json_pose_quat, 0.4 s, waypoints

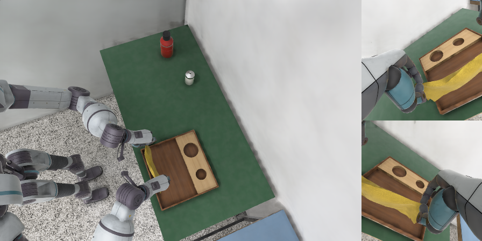R 556 -318 198, -1 -1 -100, 100 -2 -1, 0, tips 25 51 132, 29 69 134, 8 56 79. L 561 -98 196, -1 0 -100, -100 1 1, 0, tips 24 -52 132, 27 -70 135, 9 -56 78. Base. Camera 577 -435 1387, 16 31 -94, 92 -38 4
{"right": {"position": [0.556, -0.318, 0.198], "rotation": [0.001, -0.713, -0.701, 0.007], "gripper": 0.000, "thumb": [0.025, 0.051, 0.132], "index": [0.029, 0.069, 0.134], "middle": [0.008, 0.056, 0.079]}, "left": {"position": [0.561, -0.098, 0.196], "rotation": [0.003, 0.704, -0.710, -0.005], "gripper": 0.000, "thumb": [0.024, -0.052, 0.132], "index": [0.027, -0.070, 0.135], "middle": [0.009, -0.056, 0.078]}, "base": [0.000, 0.000, 0.000]}

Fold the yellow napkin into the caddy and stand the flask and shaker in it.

{"right": {"position": [0.544, -0.362, 0.197], "rotation": [0.002, -0.713, -0.701, 0.007], "thumb": [0.026, 0.059, 0.127], "index": [0.029, 0.062, 0.130], "middle": [0.009, 0.056, 0.079]}, "left": {"position": [0.551, -0.142, 0.194], "rotation": [0.005, 0.701, -0.714, -0.006], "thumb": [0.026, -0.060, 0.128], "index": [0.029, -0.061, 0.130]}}
